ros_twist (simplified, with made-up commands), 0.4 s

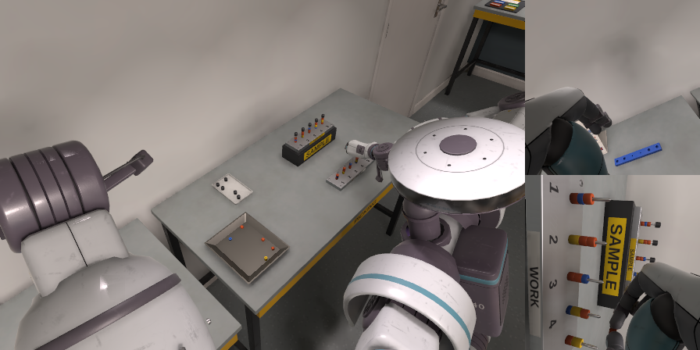R 451 -650 85, 16 -85 -51, 98 18 0, 0, tips 24 45 133, 27 70 136, 9 55 81. L 502 516 675, 0 0 -100, -100 0 0, 119, tips 21 14 152, 30 -130 154, 6 -130 154. Base. Camera 99 610 1130, 41 -59 -70, -83 -56 -2

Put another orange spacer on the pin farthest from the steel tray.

right_twist: {linear: {x: -0.021, y: -0.045, z: -0.014}, angular: {x: -0.04, y: 0.00, z: -0.01}}
right_gripper: {position: 0.000}
right_thumb: {thumb_x: -0.001, thumb_y: -0.004, thumb_z: 0.000}
right_index: {index_x: -0.002, index_y: 0.005, index_z: 0.003}
right_middle: {middle_x: 0.000, middle_y: 0.000, middle_z: 0.005}
left_twist: {linear: {x: 0.000, y: 0.000, z: 0.000}, angular: {x: 0.00, y: 0.00, z: 0.00}}
left_gripper: {position: 0.119}
left_thumb: {thumb_x: 0.000, thumb_y: 0.000, thumb_z: 0.000}
left_index: {index_x: 0.000, index_y: 0.000, index_z: 0.000}
left_middle: {middle_x: 0.000, middle_y: 0.000, middle_z: 0.000}
cmd_vel: {linear: {x: 0.000, y: 0.000}, angular: {z: 0.000}}
